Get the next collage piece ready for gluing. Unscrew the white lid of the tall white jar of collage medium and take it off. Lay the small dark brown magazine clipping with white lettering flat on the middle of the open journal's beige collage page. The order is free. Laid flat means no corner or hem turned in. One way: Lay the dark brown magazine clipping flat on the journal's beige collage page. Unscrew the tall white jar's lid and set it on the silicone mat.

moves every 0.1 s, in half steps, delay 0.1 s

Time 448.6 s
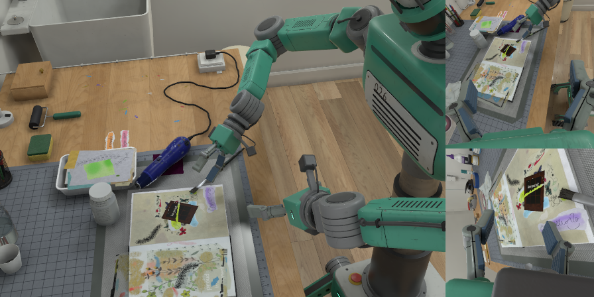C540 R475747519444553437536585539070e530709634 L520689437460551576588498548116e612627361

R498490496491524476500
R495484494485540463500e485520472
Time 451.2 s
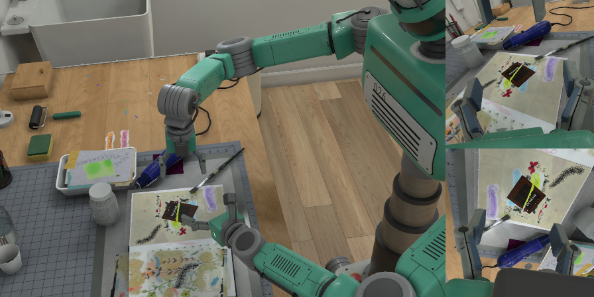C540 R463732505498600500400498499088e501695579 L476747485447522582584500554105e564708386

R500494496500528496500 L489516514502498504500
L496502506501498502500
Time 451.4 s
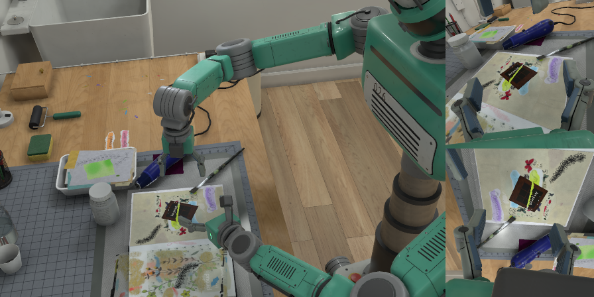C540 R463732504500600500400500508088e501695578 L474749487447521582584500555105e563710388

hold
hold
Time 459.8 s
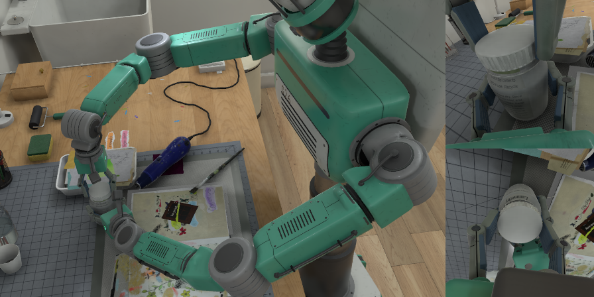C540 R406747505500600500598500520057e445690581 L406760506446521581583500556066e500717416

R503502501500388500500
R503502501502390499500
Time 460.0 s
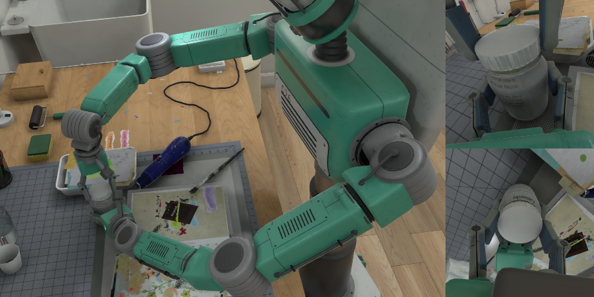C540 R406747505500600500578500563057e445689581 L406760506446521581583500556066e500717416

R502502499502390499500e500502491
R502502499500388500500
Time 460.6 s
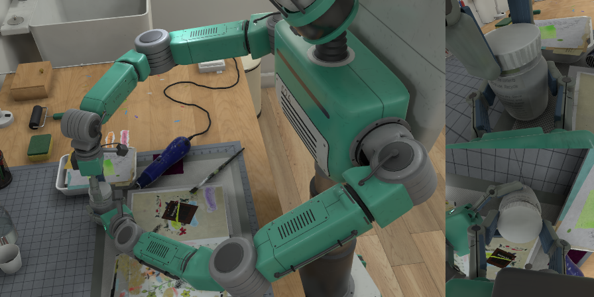C540 R406747505500600500482500598057e445687581 L406760506446521581583500556066e500717416

R503496501502432499500
R502488499501472502500
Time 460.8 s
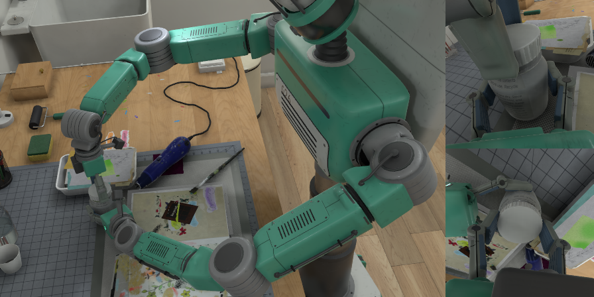C540 R406747505500600500448500585057e445687581 L406760506446521581583500556066e500717416

R504474498
R504462498500500500500
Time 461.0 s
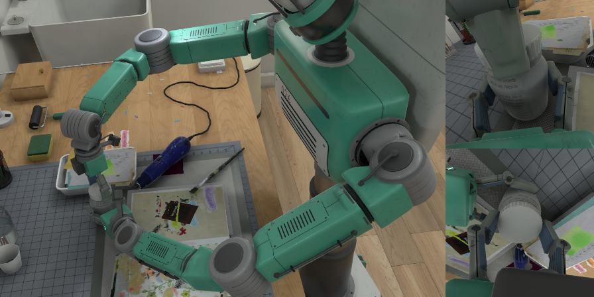C540 R406746505500600500437500578057e445686581 L406760506446521581583500555066e500717416

R504464498
R502474499
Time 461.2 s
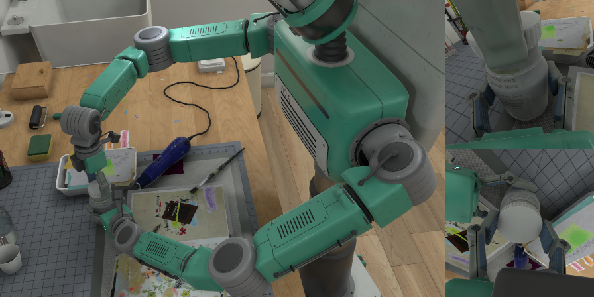C540 R407742505500600500437500578057e445684581 L406760506446521581583500555066e500717416

hold
hold
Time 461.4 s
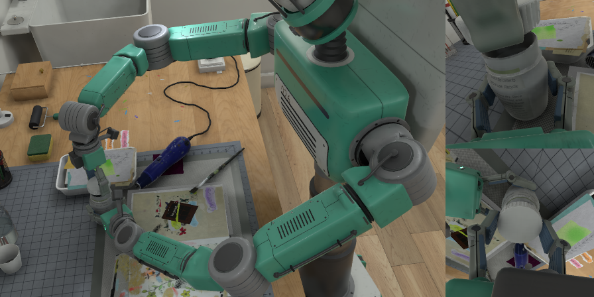C540 R406740505500600500437500578057e445683581 L406760506446521581583500555066e500717416

hold
hold
hold
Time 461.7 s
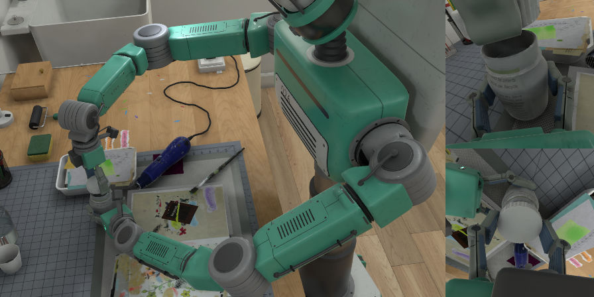C540 R406740505500600500438500578057e445683581 L406760506446521581583500555066e500717416

R504496498
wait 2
R504496498 L504496498501500502539
hold
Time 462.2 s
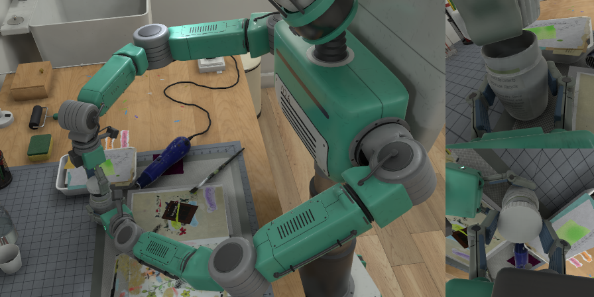C540 R406740505500600500438500578057e445683581 L406760506446521581583500555066e500718416

hold
hold
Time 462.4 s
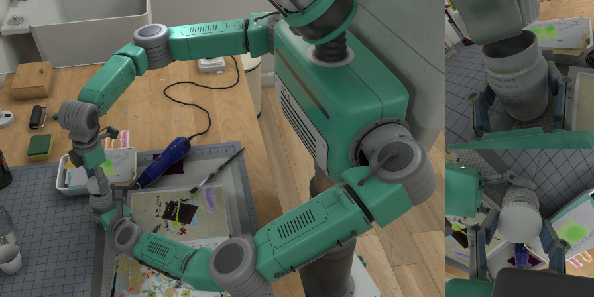C540 R407740505500600500438500578057e445683581 L406760506446520582583500555066e500718416

hold
hold
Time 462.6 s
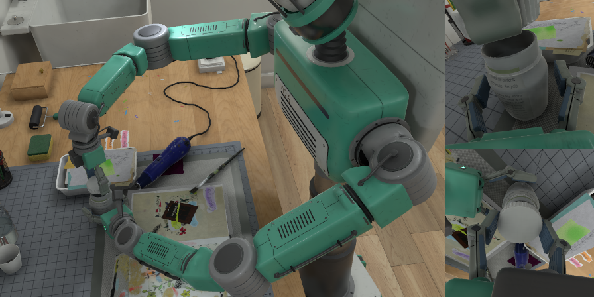C540 R407740505500600500438500578057e445683581 L406760506446520581583500555105e500718416

hold
hold
L506494493
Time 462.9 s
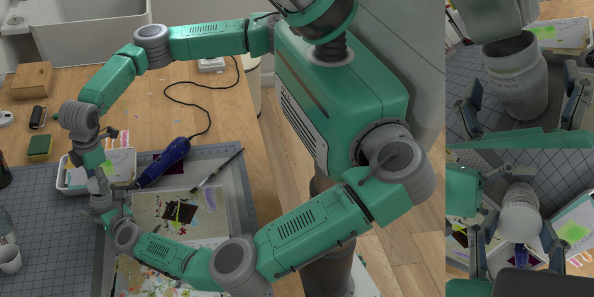C540 R407740505500600500438500578057e445683581 L406760506446520582583500555105e500718416

L512492483
R503496492500502500500 L524486467
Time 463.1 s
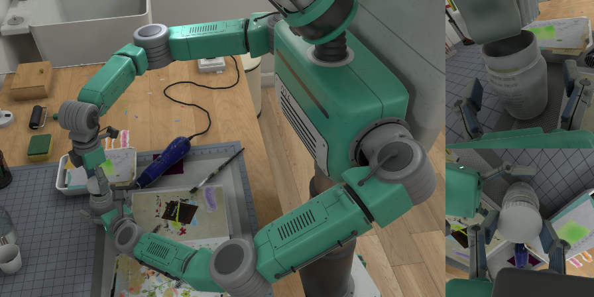C540 R407740505500600500438500578057e445683581 L407760505446520581583500555105e501718414

R504496480500508500500 L536478450500500500500
R505496464501518502500 L547470436497498499500
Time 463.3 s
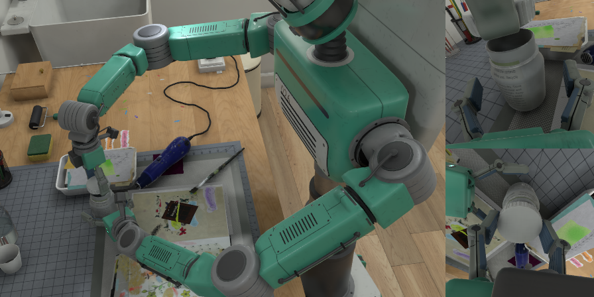C540 R406740504501600500439500579057e444683580 L410758500446521581583500556105e503717407

R508496446501528502500 L555466430494496496500
R506496433501534502500 L563460431492494493500
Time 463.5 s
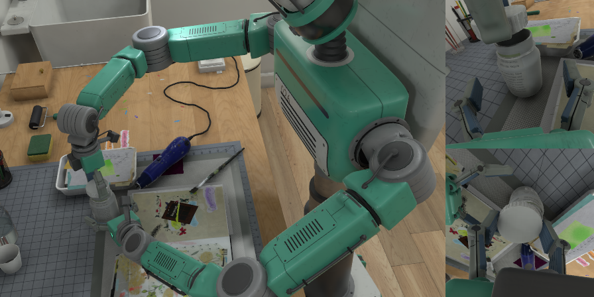C540 R407740499500600500447500585057e444683575 L415755493444523580582500557105e506714397

R507496426500536500500 L567454431489492490500
R507504430498536501500 L570450432488490488500
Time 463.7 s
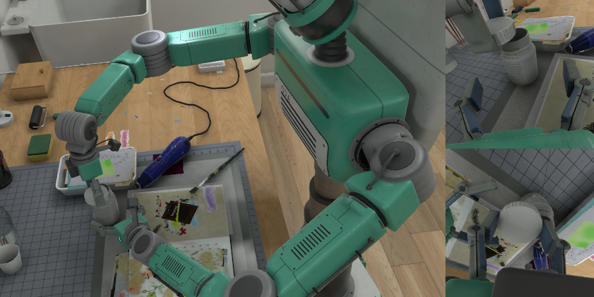C540 R407740493500600501455499589057e444683571 L420752488443526578581500559105e508712392

R507516439498536501500 L570448432486490489500
R506534451498538501500 L568450433486490489500
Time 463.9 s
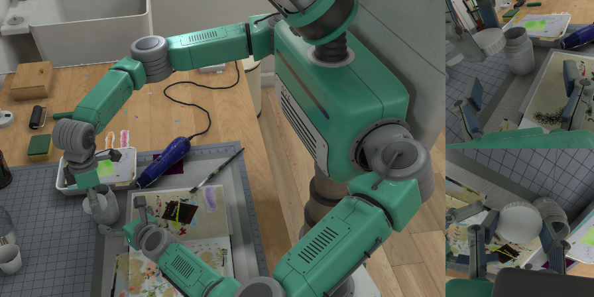C540 R408741486500600500467500594057e445683564 L427747481441532574578499562105e511704383

R504550463500538500500e516538448 L568450433486488489500
R503566474501538502500 L568450433485488487500
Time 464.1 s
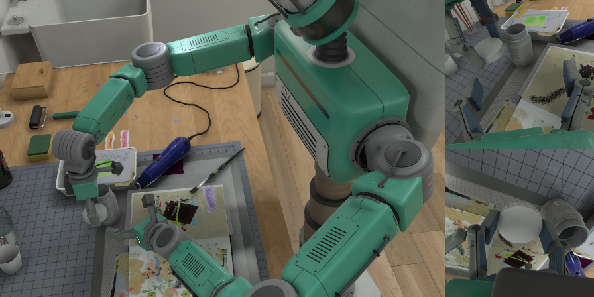C540 R408745481501600500480500598057e446685558 L434742474440538570576500565105e515695375

R503574483499536503500 L565452436485490487500
R503574492499532503500 L555458448489492490500e532406465
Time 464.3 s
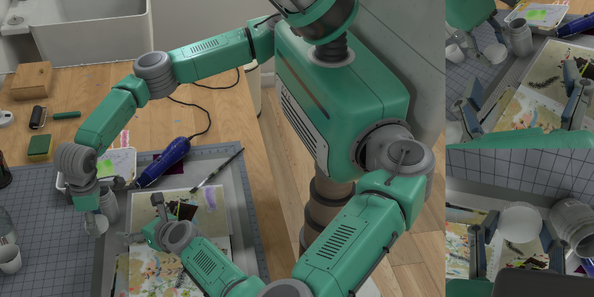C540 R408753478500600501494499600057e448689554 L440737467438543566573500569105e519686368

R502570499498526501500 L542470463492494493500
R501560502498518501500 L524480480495496494500
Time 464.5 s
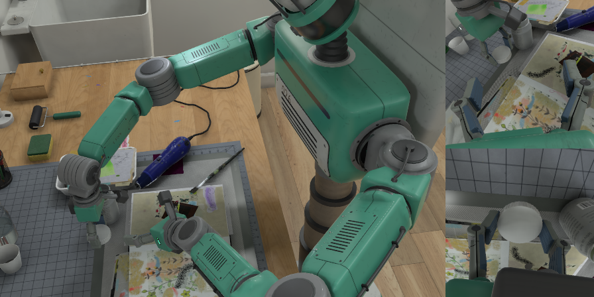C540 R408762477500600500506500600057e450695551 L447733461438548562570500571105e525674363

R500548504500510500500 L510492493
R500530504
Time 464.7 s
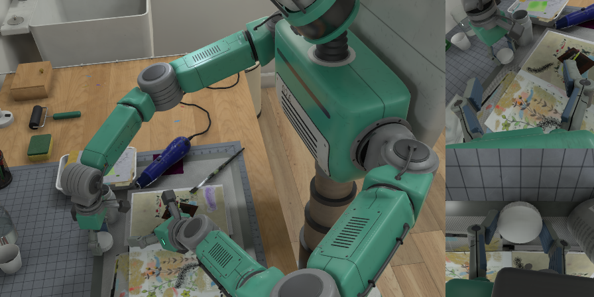C540 R408768477500600500511500599057e451697550 L448732459438550561570500572105e526671363

R502518504
R503506501 L501498502498500501500
